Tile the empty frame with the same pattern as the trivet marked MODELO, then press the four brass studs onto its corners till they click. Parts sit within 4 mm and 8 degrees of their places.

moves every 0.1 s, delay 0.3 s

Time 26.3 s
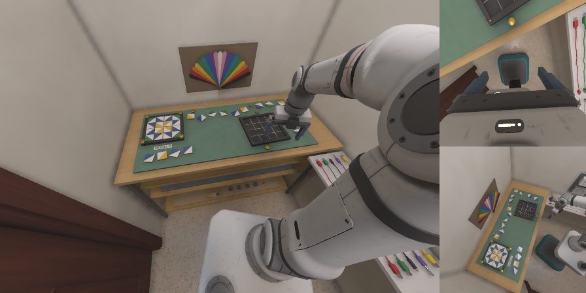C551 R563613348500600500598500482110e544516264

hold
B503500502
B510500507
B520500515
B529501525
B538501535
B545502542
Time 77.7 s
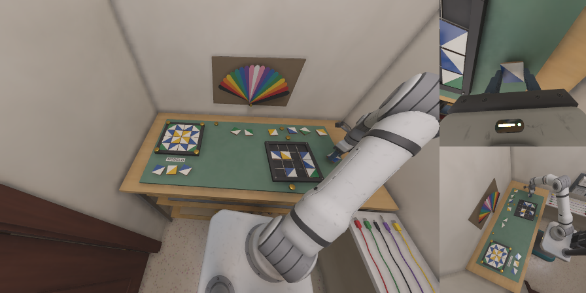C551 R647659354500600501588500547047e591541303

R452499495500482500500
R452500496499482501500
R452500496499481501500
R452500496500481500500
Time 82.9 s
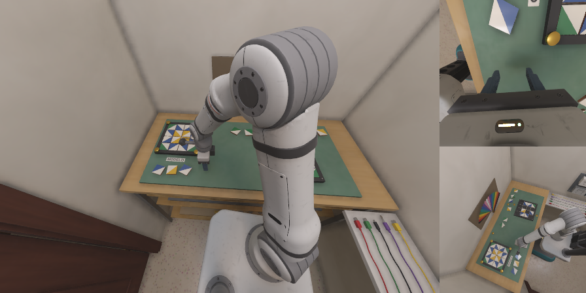C551 R479656344500600500502500600058e516527293

R445501497
R448503497
R455506497
R468507498
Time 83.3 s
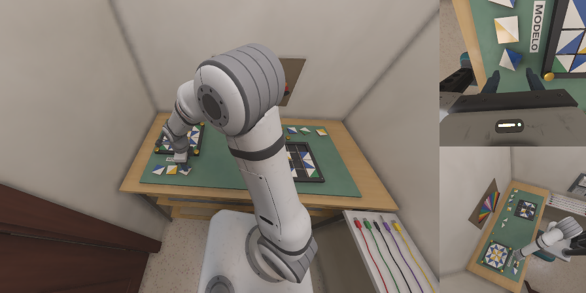C551 R456656343501600500501500600058e504532295

R480507499500499501500
R491505500
R497502500
hold
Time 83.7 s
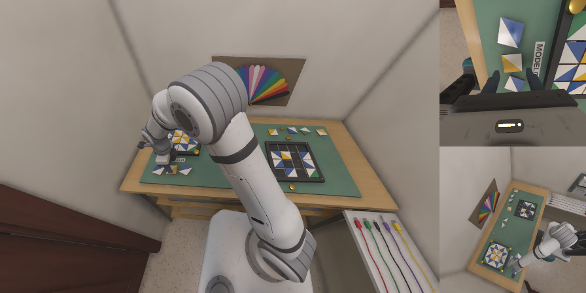C551 R442659342500600500500500600058e495537297

hold
R501510500500501500500
R501519500
R500520500
R500513500500500500460
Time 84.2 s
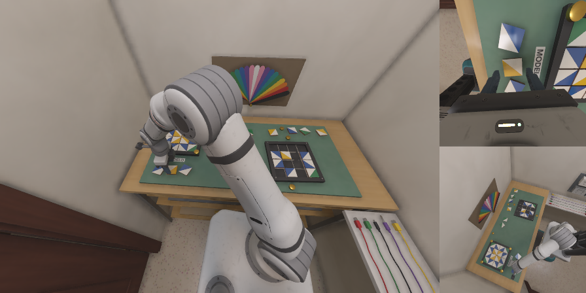C551 R441660342500600500500500600058e494538297

R500507500500500500460
R500503500500500500460
R500501500500500501460
R500501500500500501490
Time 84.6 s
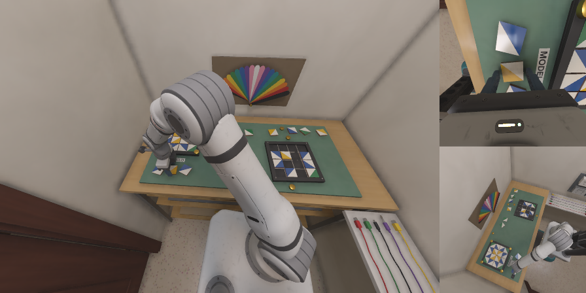C551 R441666342500600500501500600056e492541299

R500501500500500500490
R500501500500500500490
hold
hold
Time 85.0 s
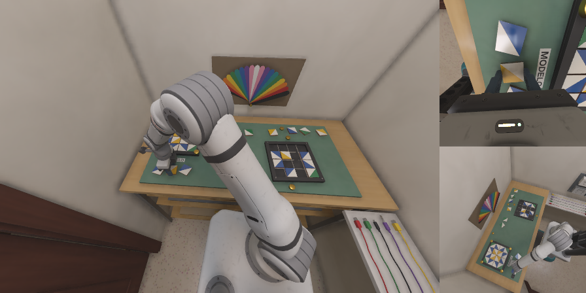C551 R441667342499600500501500600047e491541300

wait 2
R500493500
R502484500
R510478500
R520478501
